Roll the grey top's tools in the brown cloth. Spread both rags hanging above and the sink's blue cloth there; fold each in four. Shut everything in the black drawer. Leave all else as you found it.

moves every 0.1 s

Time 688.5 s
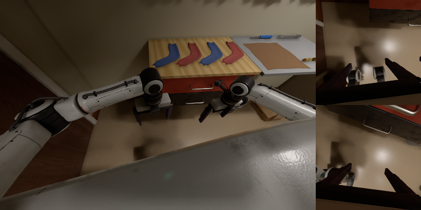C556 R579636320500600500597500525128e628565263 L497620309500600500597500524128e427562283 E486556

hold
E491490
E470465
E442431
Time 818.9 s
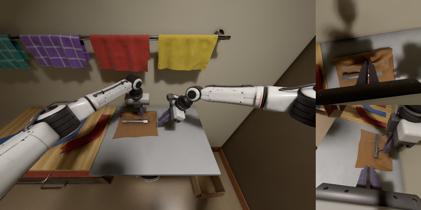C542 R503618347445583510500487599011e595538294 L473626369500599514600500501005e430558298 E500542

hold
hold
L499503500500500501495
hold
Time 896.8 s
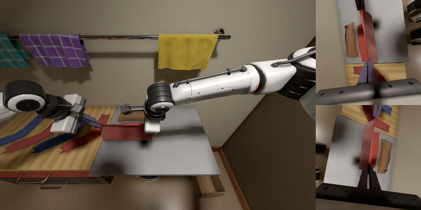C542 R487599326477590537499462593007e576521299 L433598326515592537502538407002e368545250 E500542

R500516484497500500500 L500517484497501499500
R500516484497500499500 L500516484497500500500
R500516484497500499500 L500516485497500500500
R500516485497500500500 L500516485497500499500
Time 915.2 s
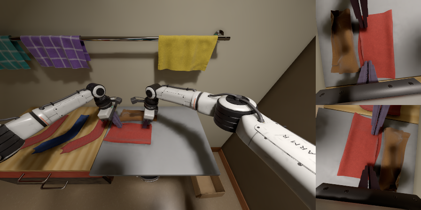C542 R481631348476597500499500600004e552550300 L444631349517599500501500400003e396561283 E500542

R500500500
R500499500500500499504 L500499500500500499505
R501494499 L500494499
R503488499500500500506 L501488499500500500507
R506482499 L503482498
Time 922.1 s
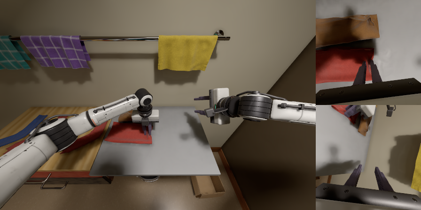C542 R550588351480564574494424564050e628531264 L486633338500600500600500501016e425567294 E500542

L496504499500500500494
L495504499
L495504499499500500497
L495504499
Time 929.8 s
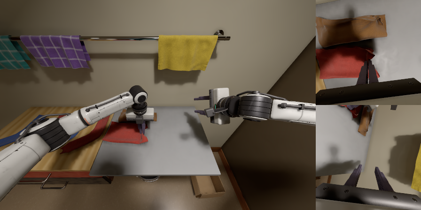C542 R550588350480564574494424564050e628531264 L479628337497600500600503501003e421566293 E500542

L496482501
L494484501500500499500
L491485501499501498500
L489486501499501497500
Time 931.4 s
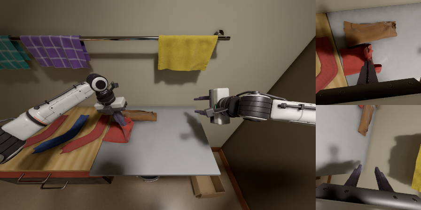C542 R550588350480564574494424564050e628531263 L454616339518598499598482495003e397562282 E500542

L483505502500501496500
L483507501500501496500e488498491
L484509501500501496500
L485510501500501496500
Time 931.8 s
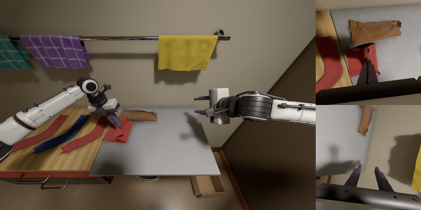C542 R550588350480564574494424564050e628531263 L446620340524597498597476494003e391562278 E500542

L486512501499501496500
L488512502500500497500
L489513501500500498500
L490514500500501498500
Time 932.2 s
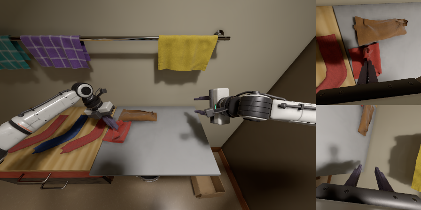C542 R550588350480564574494424564050e628531264 L441625341528596498596472493003e389564275 E500542

L493514500500501498500
L495511501
L496508501500500499500
L498505500
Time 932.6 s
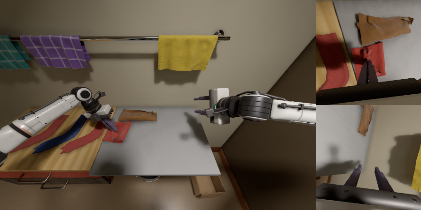C542 R550588350480564574494424564050e628531264 L439630341530595497595470493003e389566274 E500542

hold
hold
L500500500500500504510
L499499500501500508512
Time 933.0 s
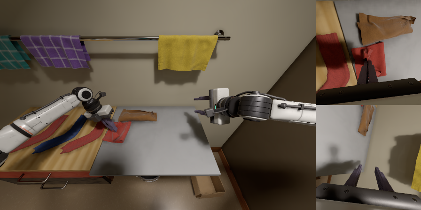C542 R550588350480564574494424564050e628531264 L439630341526597497596474493008e389565274 E500542

L499499500501500509500
L498499500501500508508
L498499500501500508500
L498499500501500509507
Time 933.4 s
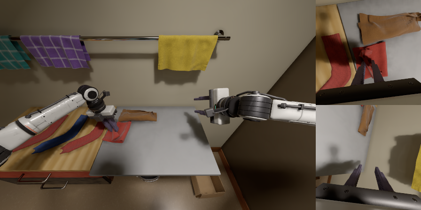C542 R550588350480564574494424564050e628531264 L438629341513599499599487492030e391564276 E500542

L499499500500500509500
L498499500500500509500
L495499500501500508500
L493500500501500507500
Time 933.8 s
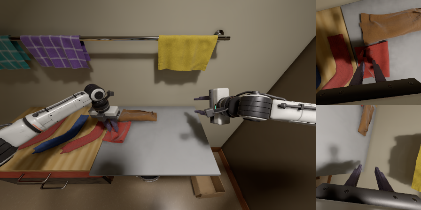C542 R550588350480564574494424564050e628531264 L436629341500600500600500492030e393564279 E500542

L492500500501500507500
L493500500501500508500
L493500500500500508500
L492500499500500507500
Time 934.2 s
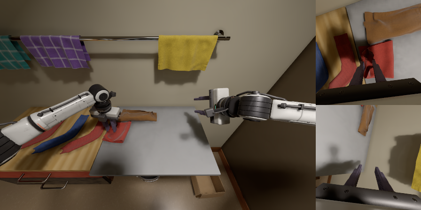C542 R550588350480564574494424564050e628531264 L433629341488599501599512492030e394563280 E500542

L492501500500500505500
L492500500500500503500
L492500500500500503500
L492500499
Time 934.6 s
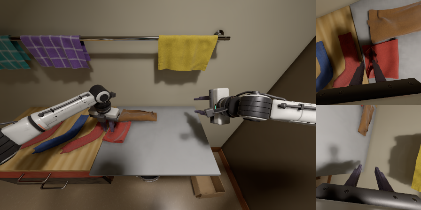C542 R550588350480564574494424564050e628531264 L429629341483599501598517492030e394563281 E500542

L493500500500500502500
L493500500500500502500
hold
hold
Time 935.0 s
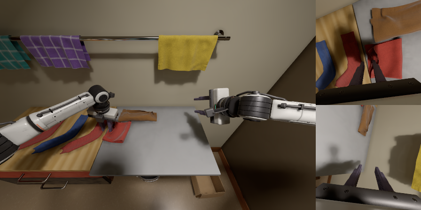C542 R550588350480564574494424564050e628531263 L427629340481598501598519492030e394562280 E500542

L500500500
hold
hold
L499497500
L499492500500500499500
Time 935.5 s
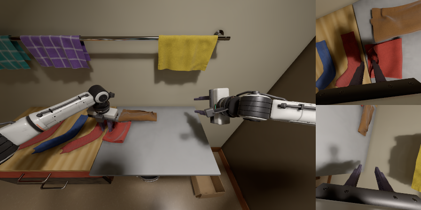C542 R550588350480564574494424564050e628531263 L427629340481598501598519492030e394562280 E500542

L499488500500500498500
L500486500500500497497
L504485501501500496500
L508484501502500495494e494492498
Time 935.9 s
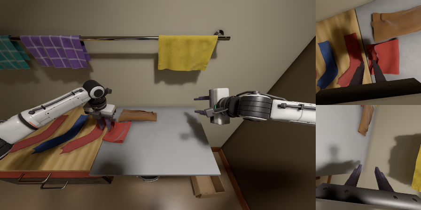C542 R550588350480564574494424564050e628531263 L428623341486599502599514492030e392560279 E500542

L511485501503499494500
L514486501503499493492
L515488501503499494500
L513489502503499495500
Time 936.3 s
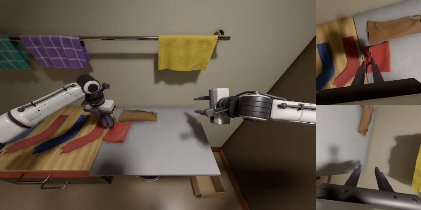C542 R550588350480564574494424564050e628531264 L433616341495600507600505494022e390558278 E500542

L510491502502499496500
L508494501501499497500
L505497500501499498500
L502499500500500499497
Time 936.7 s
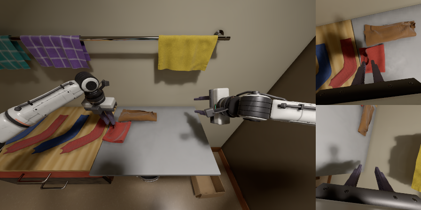C542 R550588350480564574494424564050e628531263 L437613342499600509600501496022e390558278 E500542

L500500500500500500497
L500500500500500500497
hold
hold
hold
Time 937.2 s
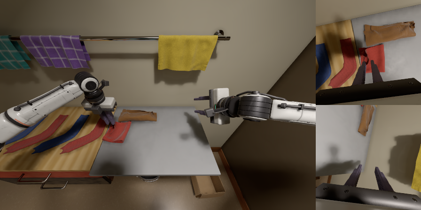C542 R550588350480564574494424564050e628531264 L437613342500600509600501496019e390558278 E500542

L505507501498501500496
L511513502497502500491
L513516502496502500500
L513515502496501500497
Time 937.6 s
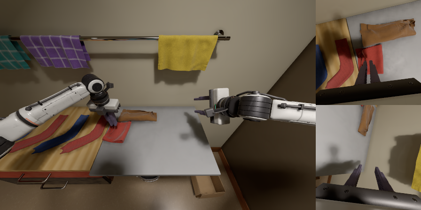C542 R550588350480564574494424564050e628531263 L440618342500600505600500494010e393560281 E500542

L513515502497501500500
L512515502497502500500
L508514502
L504514502
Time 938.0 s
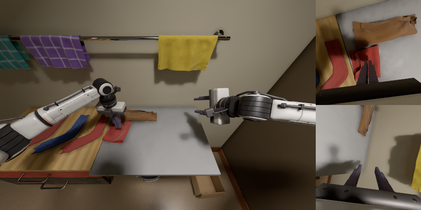C542 R550588350480564574494424564050e628531263 L445625343500600500600500492004e399562284 E500542

L502514502
L500513502
L496508503
L492503504
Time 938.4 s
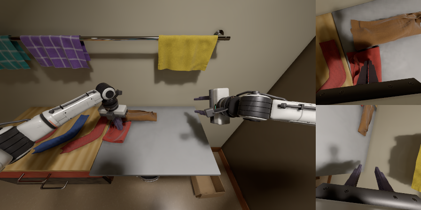C542 R550588350480564574494424564050e628531263 L445630344500600500600500491004e400564284 E500542

L490500504
L490500503
L491500504
L491501504
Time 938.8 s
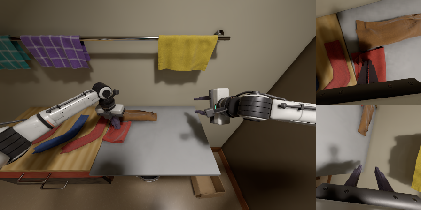C542 R550588350480564574494424564050e628531264 L441630346500600500600500492004e399564283 E500542

L490501504
L490501504
L491501504
L492500503
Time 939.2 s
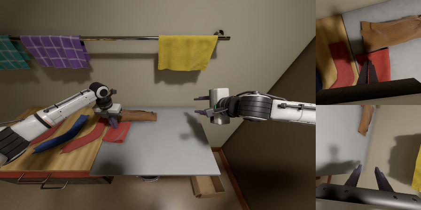C542 R550588350480564574494424564050e628531264 L437631347500600500600500492004e398564283 E500542

L492500503
L491501503
L491501502
L491501502
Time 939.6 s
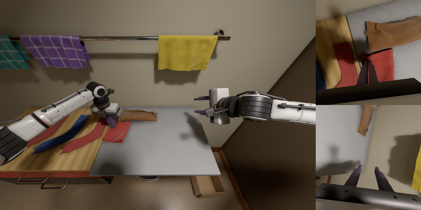C542 R550588350480564574494424564050e628531263 L433631349500600500600500492004e397563282 E500542

L492500503
L493499503500500500506
L496493500502500500500
L500487498504500500511
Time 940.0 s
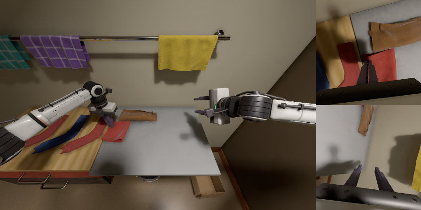C542 R550588350480564574494424564050e628531263 L430630349500600501600500492004e395562281 E500542

L502483497504500500500e489492494
L502483497504500500506
L502483497504500499500
L502484497504500499505
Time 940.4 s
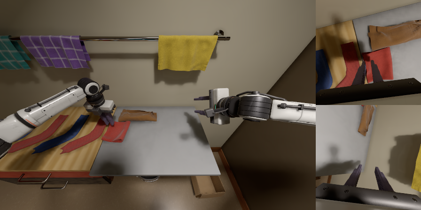C542 R550589350480564574494424564050e628531263 L431622348501600508600500492020e391560279 E500542

L502483498504500500500
L502484498504500500500
L501491498
hold
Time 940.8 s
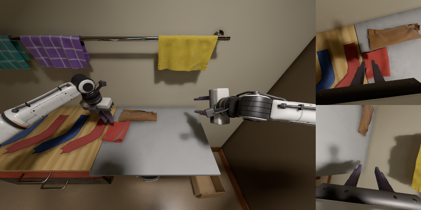C542 R550589351480564574494424564050e628531264 L432616347501599514600500492025e388558277 E500542

L500500500
hold
L501499501501500500500
R500499502502500501500 L503497502503502500500
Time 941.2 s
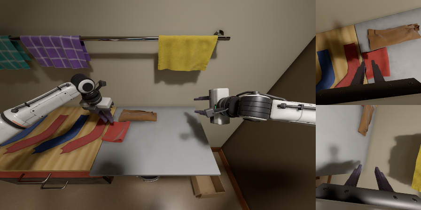C542 R550588351480564574494423564050e628531264 L432616347501599515600500491025e388558277 E500542

R501499503504500501500 L506494503506504500503
R502498504506500500500 L510491504509506500500
R502497505507500500500 L513489505511508500504
R502497506508500500500 L514488506512509500500
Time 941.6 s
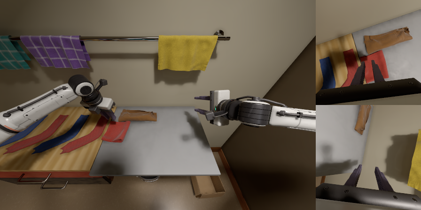C542 R551588353479556580494418556050e629534262 L436611349503596529598503481029e386558274 E500542

R502497507508500500500 L516486507514510500506
R502497507509500501500 L517485507515511500500
R503496507509500501500 L516484507515511500500
R502497506509500501500 L517484507514510500500
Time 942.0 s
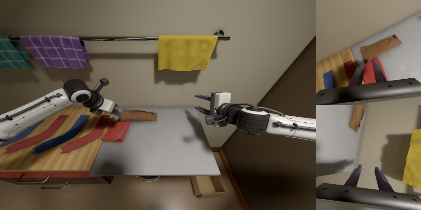C542 R552586356479545587495411545050e630537261 L444605352509587549594509467031e383558271 E500542

R502496506509500500500e500506499 L517484507514510500504
R502496507509500500500e500504500 L518485506515511501500
R502496507509500501500 L518486506515510501500
R502496506509501501500 L518488506515509503500
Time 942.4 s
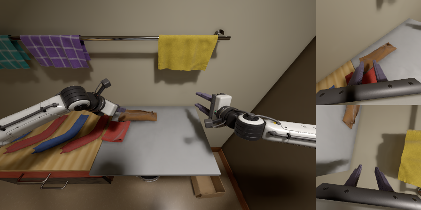C542 R553584359479532592496405532050e630540261 L452598355516574565588519456035e381559268 E500542

R502495506509501501500 L518489507515508506503e502502501
R501495505508500501500 L519490507515508506500
R501495505508501501500 L520490507515508506500
R502495506508501501500 L519491506515507507500
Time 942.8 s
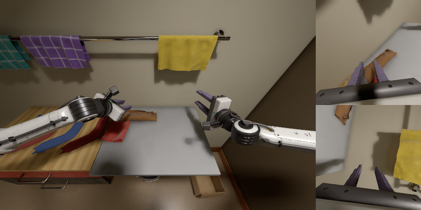C542 R553582361480520596498402520050e629544261 L460594358518559578579538452038e382561269 E500542

R502495506508501501500 L519490506515507507503
R502495505508500501500 L520490506515508506500
R501495505508500501500 L520491505515508506500
R501494505508501501500 L520490505515507506500
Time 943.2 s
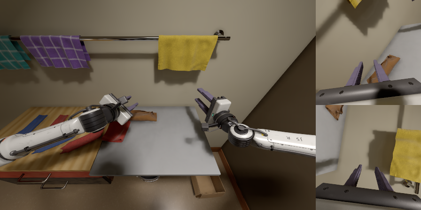C542 R554580363480508598499400508050e628547261 L469589361523542588569557455041e385566270 E500542

R502494505509501501500 L520490505515507506500
R502495505509501501500 L520489505515508507500
R502495505508501502500 L520490505515508507504
R501494505508500502500 L520490505515507506500
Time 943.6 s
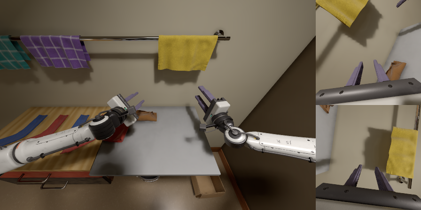C542 R555577366481495598502400495050e627551263 L478584363530524592557573462041e389570270 E500542

R501494505508500501500 L519489504515507506500e507507502
R501494505509501501500 L518489505516505506500e510509503
R501493505509500501500 L516488506517501506505e514514504
R502492505509500502500 L515488507517499506500
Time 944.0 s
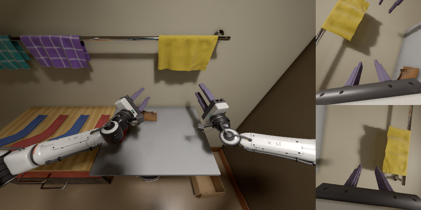C542 R556574368481481596504402481050e625554265 L486579365533504594548585480046e393575272 E500542

R503492505509500502500 L514486507517498505500
R502492505509500502500 L514486507517498505500
R502491505510500502500 L514486507517498505500
R502492505510500502500 L514487507517498505500
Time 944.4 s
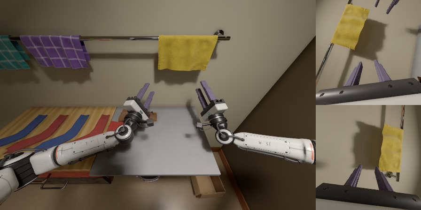C542 R556570370482466592507406467050e622558267 L492573369531482593541591504046e402581274 E500542

R502491505509500501500 L514487506517498505503
R502491505509500501500 L514487506517498505500
R502492504509500502500 L514486506518498505500
R502493504509501502500 L515486506518498506500e520499512
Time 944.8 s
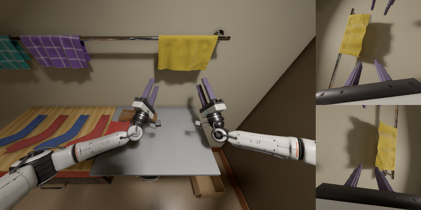C542 R557567372483455588509411456050e619561270 L498568371530463588534590527049e411585277 E500542

R502492504510501502500 L515487505517498506500
R501492504509500502500e489504510 L513487504515498505500
R501493504507500501500 L512490503513499504500
R501494503506500501500 L510492503511499503500
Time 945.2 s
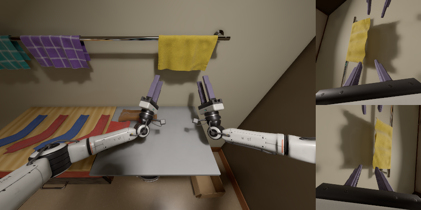C542 R558563374485442580511418443050e614563274 L504562373532444576526582550049e420584282 E500542

R501496502505500501500 L508495502508499503500
L504496501
L500499500501500500500
L500500500
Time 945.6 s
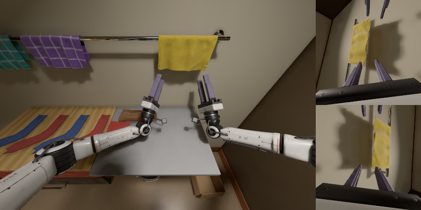C542 R558562374485439578511420441050e613564275 L506561374532440573524580555049e424583284 E500542

hold
R500499500 L500499501
R500494502 L500493502501500500500
R500487503501500501500 L500487503
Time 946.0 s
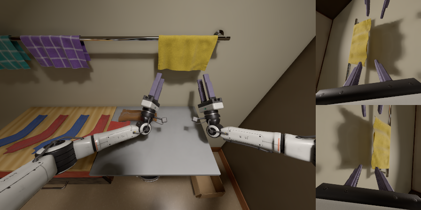C542 R558561375485440578511420441050e613564275 L506559374532439573524579556049e424582284 E500542

R500484503502500501500 L501485504501500500500
R499484503502500500500 L500484505502500499500
R499484503502500500500 L500484505502500499500
R499485503 L500485505
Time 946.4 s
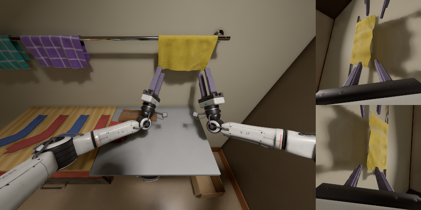C542 R558554376486437576512422438050e613562276 L506552376531437571525578557049e424580286 E500542

R499485503501500501500 L501484504501500499500
R500485503502501501500 L500485504502500499500
R500491502 L500492503
hold
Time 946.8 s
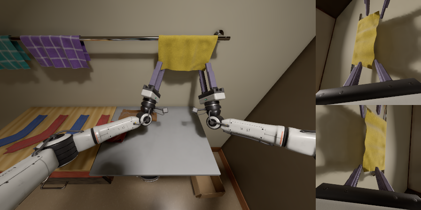C542 R558549377487436575512423437050e613560276 L506548378531436570526577559049e425578287 E500542

L500499500
R500500500500500500460 L500499500500500500460
R500500500500500500460 L500499500500500500460
R500500500500500500460 L500500500500500500460
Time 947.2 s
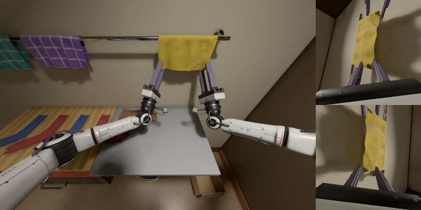C542 R558549377487436575512423437040e613560276 L506547378531436570526577559030e425578287 E500542

L499500500500500500460
R500500500500500500471
L500500500
hold
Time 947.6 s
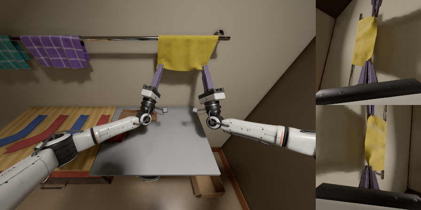C542 R558549377487436575512423437003e613560276 L506547378531436570526577559002e425578287 E500542

hold
hold
hold
hold
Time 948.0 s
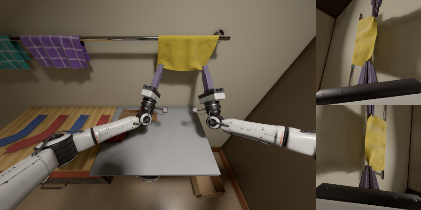C542 R558549377487436575512423437003e613560276 L506547378531436570526577559002e425578287 E500542

hold
hold
R500499498497500499500 L500499497498499501500
R499498495494500499500 L499499495495499502500
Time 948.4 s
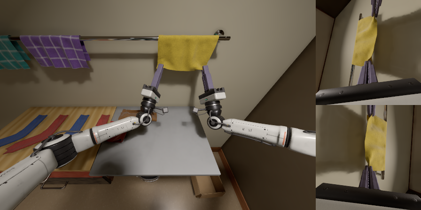C542 R558548376486438577511421439003e614560276 L506547377531438572524578557002e424578287 E500542

R499497492492500498500e514487491 L499498492493499503500
R499497491491499498500 L498498490491499504500
R499496490489499498500 L498497488489498504500e483500493
R498496488488500498500 L498496487489498504500
